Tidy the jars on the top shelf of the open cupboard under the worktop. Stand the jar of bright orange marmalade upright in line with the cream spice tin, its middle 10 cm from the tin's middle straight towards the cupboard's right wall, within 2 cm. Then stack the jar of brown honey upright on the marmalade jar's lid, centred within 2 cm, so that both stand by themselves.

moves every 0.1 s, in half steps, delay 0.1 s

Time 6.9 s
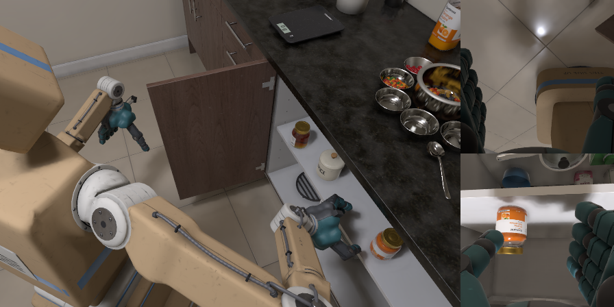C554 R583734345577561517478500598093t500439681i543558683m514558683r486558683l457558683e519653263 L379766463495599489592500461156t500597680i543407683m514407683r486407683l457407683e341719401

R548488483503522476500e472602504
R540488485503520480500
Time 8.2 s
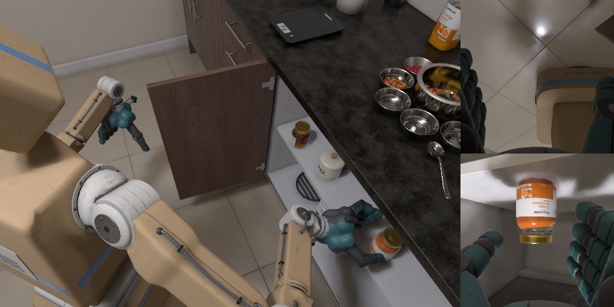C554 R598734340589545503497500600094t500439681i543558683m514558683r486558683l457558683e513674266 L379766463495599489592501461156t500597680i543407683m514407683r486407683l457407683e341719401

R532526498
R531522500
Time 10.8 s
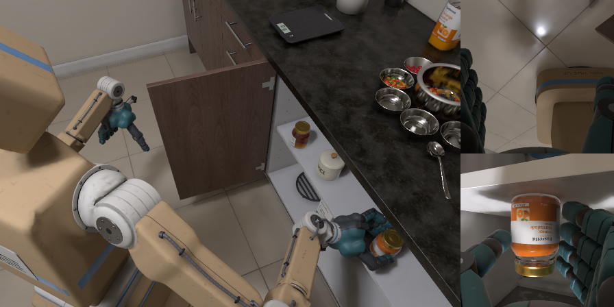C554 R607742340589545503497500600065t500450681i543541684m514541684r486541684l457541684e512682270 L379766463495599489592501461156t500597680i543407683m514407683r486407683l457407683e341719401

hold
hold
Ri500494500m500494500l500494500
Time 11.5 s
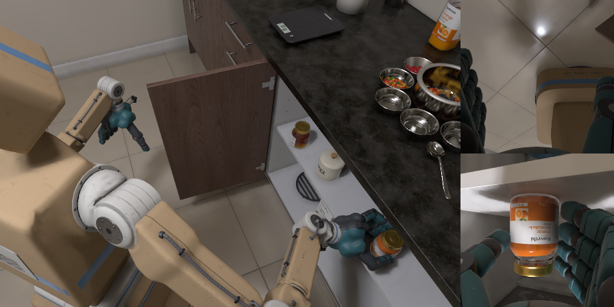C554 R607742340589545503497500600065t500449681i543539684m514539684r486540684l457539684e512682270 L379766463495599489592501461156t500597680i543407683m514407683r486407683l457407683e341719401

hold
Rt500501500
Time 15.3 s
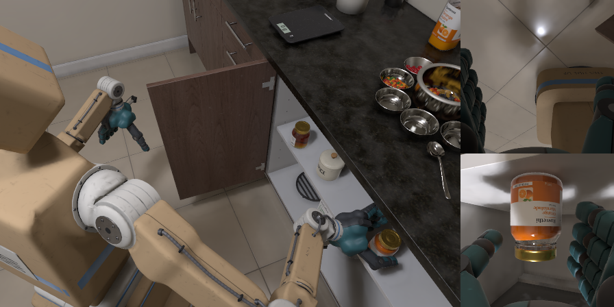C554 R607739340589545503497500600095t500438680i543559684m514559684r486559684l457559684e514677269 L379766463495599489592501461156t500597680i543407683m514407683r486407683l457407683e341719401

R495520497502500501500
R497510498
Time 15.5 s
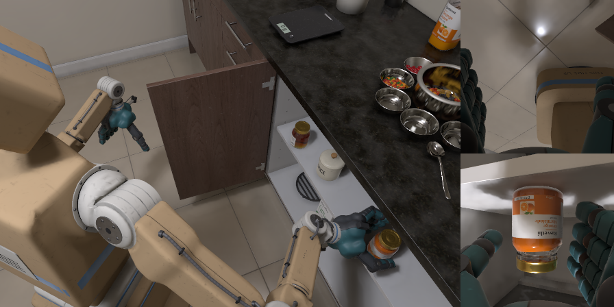C554 R606742339589545503497500600095t500438680i543559684m514559684r486559684l457559684e512680269 L379766463495599489592501461156t500597680i543407683m514407683r486407683l457407683e341719401

hold
hold
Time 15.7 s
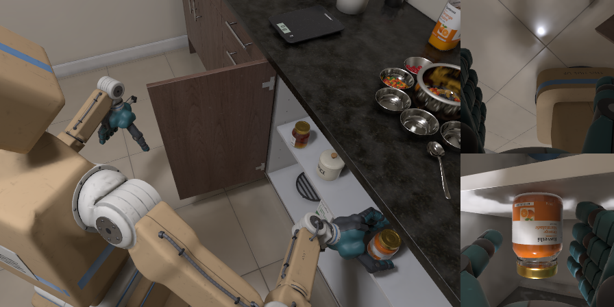C554 R606743339589546503497499600095t500438680i543559684m514559684r486559684l457559684e512681269 L379766463495599489592501461156t500597680i543407683m514407683r486407683l457407683e341719401

Rt500502500i500497500m500497500r500497500l500497500
Rt500505500i500495500m500495500r500495500l500495500
hold
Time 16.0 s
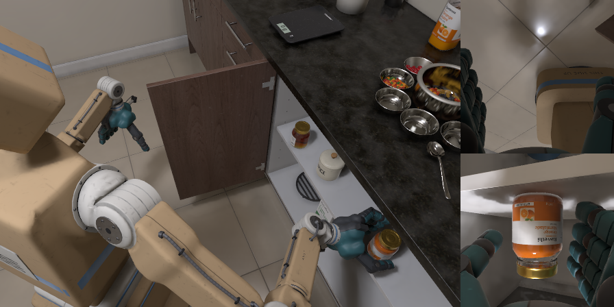C554 R606742339589546503497499600092t500439680i543557684m514557684r486557684l457557684e512681269 L379766463495599489592501461156t500597680i543407683m514407683r486407683l457407683e341719401

Rt500505500i500495500m500495500r500495500l500495500
Rt500505500i500495500m500495500r500495500l500495500
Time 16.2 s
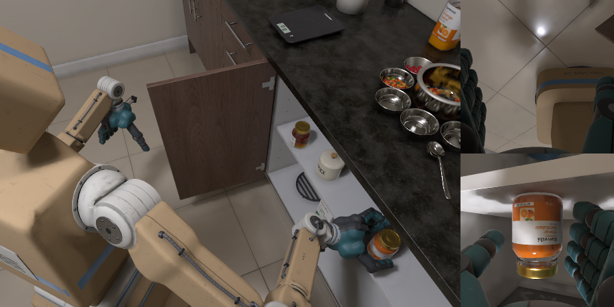C554 R606742339589546503497499600087t500442680i543554684m514554684r486554684l457554684e512681269 L379766463495599489592501461156t500597680i543407683m514407683r486407683l457407683e341719401

Rt500505500i500495500m500495500r500495500l500495500
Rt500505500i500495500m500495500r500495500l500495500
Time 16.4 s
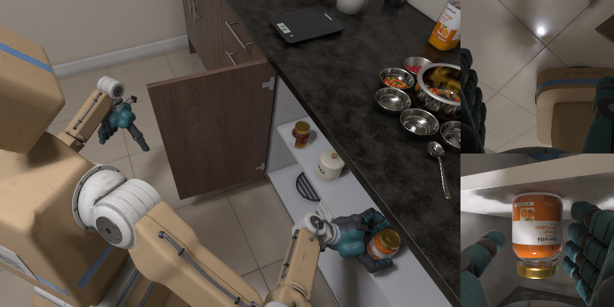C554 R606742339589546503497499600081t500444680i543551684m514551684r486551684l457551684e512681269 L379766463495599489592501461156t500597680i543407683m514407683r486407683l457407683e341719401

Rt500505500i500495500m500495500r500495500l500495500
Rt500505500i500495500m500495500r500495500l500495500
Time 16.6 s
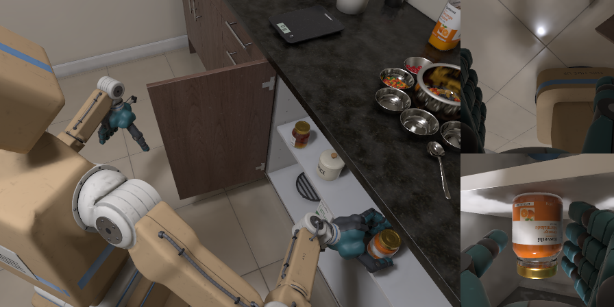C554 R606742339589546503497499600076t500446680i543548684m514548684r486548684l457548684e512680269 L379766463495599489592501461156t500597680i543407683m514407683r486407683l457407683e341719401

Rt500505500i500495500m500495500r500495500l500495500
Rt500505500i500495500m500495500r500495500l500495500
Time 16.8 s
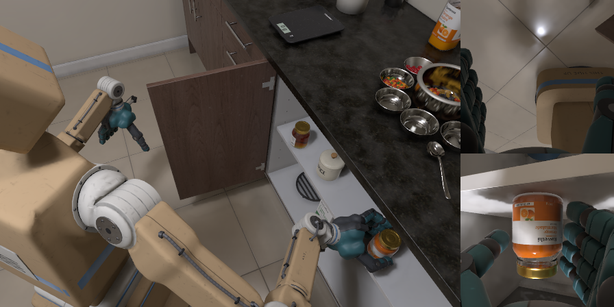C554 R606742339589546503497499600071t500449681i543546684m514546684r486546684l457546684e512680269 L379766463495599489592501461156t500597680i543407683m514407683r486407683l457407683e341719401

Rt500505500i500495500m500495500r500500499l500495500
Rt500505500i500495500m500495500r500501500l500495500
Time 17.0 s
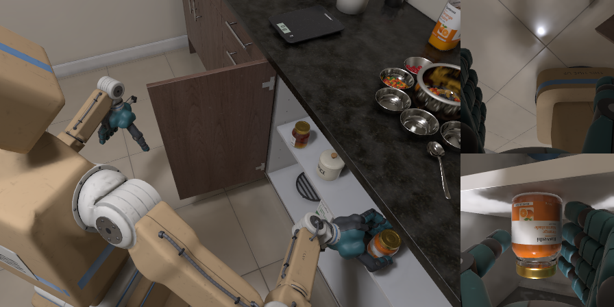C554 R606742339589546503497500600067t500451681i543544684m514544684r486544684l457544684e512681269 L379766463495599489592501461156t500597680i543407683m514407683r486407683l457407683e341719401

Rt500501500i500495500m500495500l500495500
Ri500495500m500495500l500495500
Ri500495500m500495500l500495500
Ri500495500m500495500l500495500
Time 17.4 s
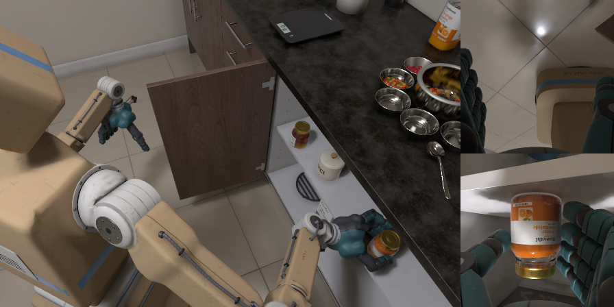C554 R606742339589546503497500600065t500451681i543542684m514542684r486542684l457542684e512681269 L379766463495599489592501461156t500597680i543407683m514407683r486407683l457407683e341719401

Ri500494500m500495500l500495500
Rt500501500m500494500l500494500
hold
Rt500501500i500494500
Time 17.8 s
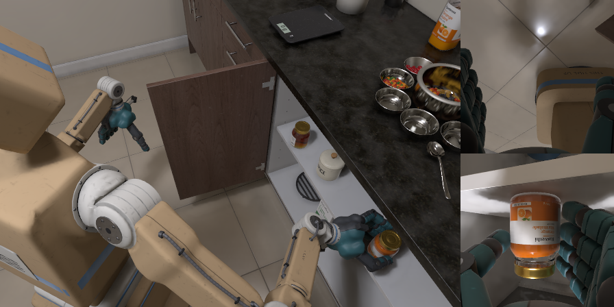C554 R606742339589546503497500600065t500450681i543541684m514541684r486541684l457541684e512681269 L379766463495599489592501461156t500597680i543407683m514407683r486407683l457407683e341719401

Rt500501500m500494500l500494500
hold
Rt500500499i500494499m500494499l500494499
Ri500494499m500494499l500494499
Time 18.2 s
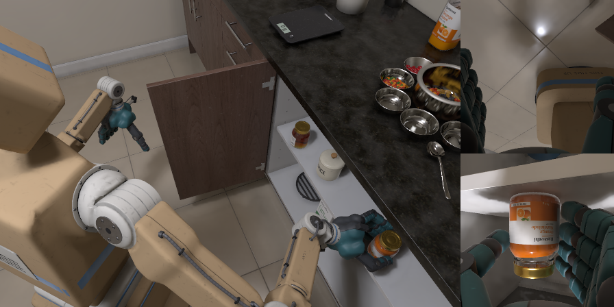C554 R606742339589546503497500600065t500449681i543540684m514540684r486540684l457540684e512681269 L379766463495599489592501461156t500597680i543407683m514407683r486407683l457407683e341719401

hold
Rt500501500
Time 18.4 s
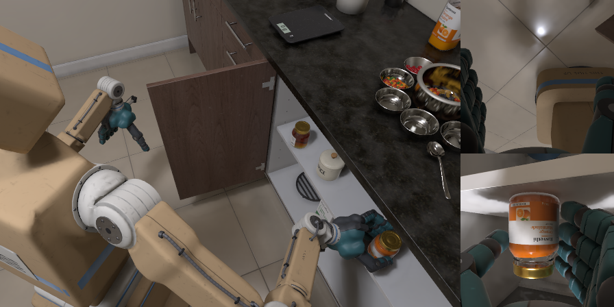C554 R606742339589546503497500600065t500448680i543539684m514539684r486539684l457539684e512681269 L379766463495599489592501461156t500597680i543407683m514407683r486407683l457407683e341719401

Rt500501500
hold
Rt500503500i500498500m500498500r500498500l500498500
Rt500510499i500496499m500496499r500496499l500496499
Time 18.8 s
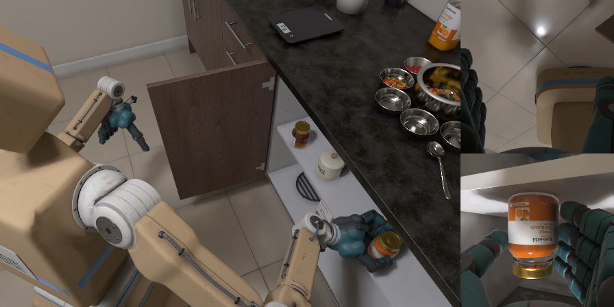C554 R606743339589546503497500600063t500449680i543538684m514538684r486538684l457538684e512681269 L379766463495599489592501461156t500597680i543407683m514407683r486407683l457407683e341719401

Rt500516498i500493499m500493499r500493499l500493499
R498492499t500518498
R498482499i500492499m500492499r500492499l500492499
R497468501t500517498
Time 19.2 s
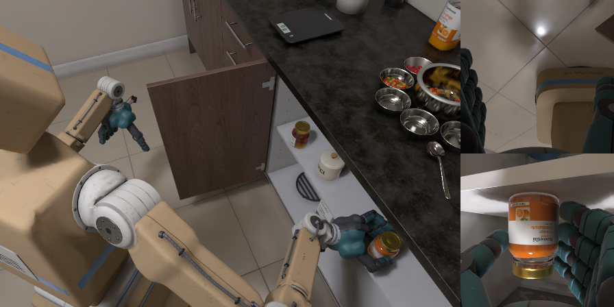C554 R606742339589546503497500600062t500450680i543538684m514538684r486538684l457538684e512679269 L379767463495599489592501461156t500597680i543407683m514407683r486407683l457407683e341719401

R497462501
R497466501m500492498r500492498
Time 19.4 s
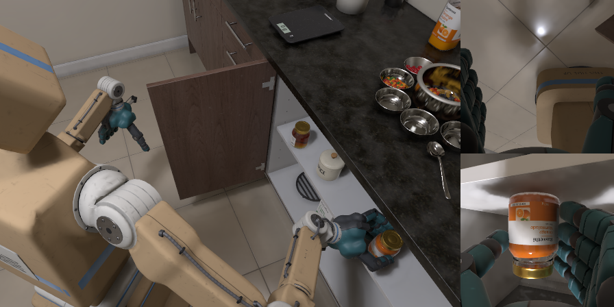C554 R606738339589546503497499600062t500450680i543538684m514538684r486538684l457538684e514676268 L379766463495599489592501461156t500597680i543407683m514407683r486407683l457407683e341719401

R497478501
R498488499
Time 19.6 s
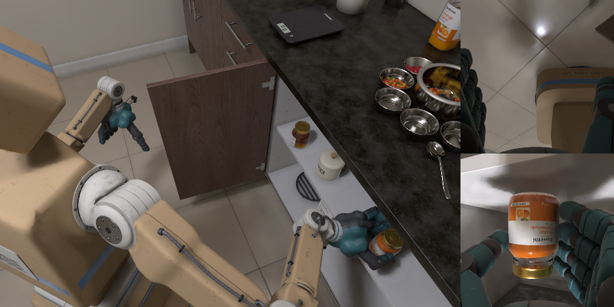C554 R606736339589546503497499600062t500450680i543538684m514538684r486538684l457538684e515673268 L379766463495599489592501461156t500597680i543407683m514407683r486407683l457407683e341719401

hold
hold
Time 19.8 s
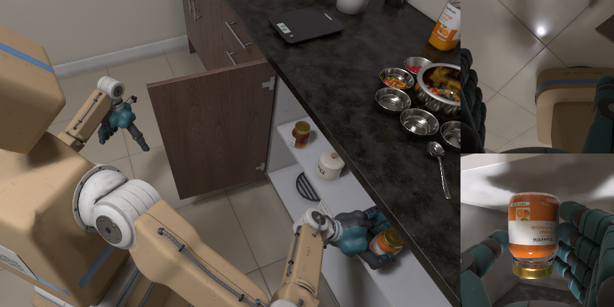C554 R606737339589546503497499600062t500450680i543538684m514538684r486538684l457538684e515673268 L379766463495599489592501461156t500597680i543407683m514407683r486407683l457407683e341719401

R491492511499494497500
R484490526499488497500
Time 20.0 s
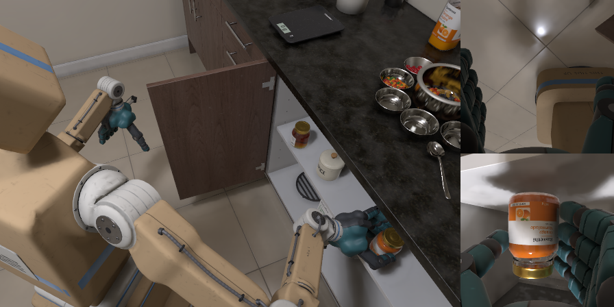C554 R606736340589546505495500600062t500450680i543538684m514538684r486538684l457538684e515674267 L379766463495599489592501461156t500597680i543407683m514407683r486407683l457407683e341719401

R476490542500480500500
R471490555500472500500
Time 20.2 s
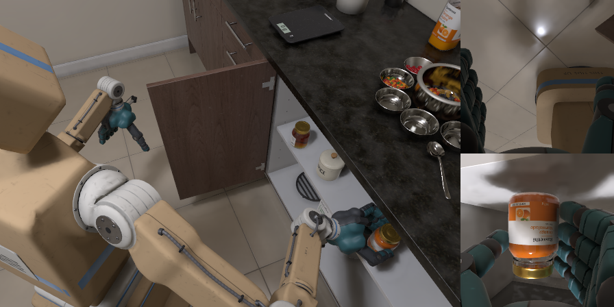C554 R603736345588546511488500599062t500450680i543538684m514538684r486538684l457538684e515674267 L379766463495599489592501461156t500597680i543407683m514407683r486407683l457407683e341719401

R468490563499468497500
R468492567501466498500
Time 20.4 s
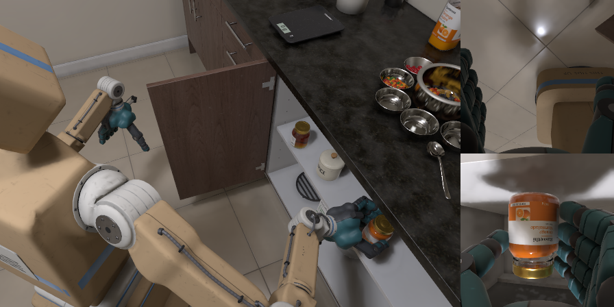C554 R600736352587545522476500597062t500450680i543538684m514538684r486538684l457538684e514674267 L379766463495599489592501461156t500597680i543407683m514407683r486407683l457407683e341719401

R470492568500464500500
R473492566500464500500
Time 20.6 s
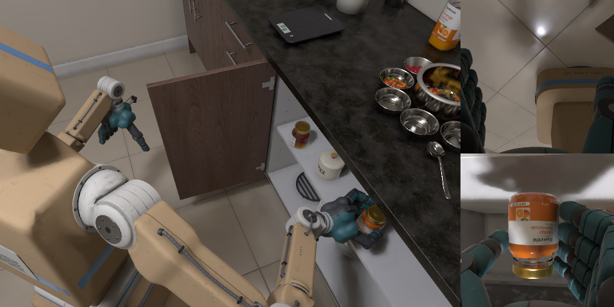C554 R597736360583545533463500593062t500450680i543538684m514538684r486538684l457538684e514674267 L379766463495599489592501461156t500597680i543407683m514407683r486407683l457407683e341719401

R476492562500464500500
R479494560500464500500
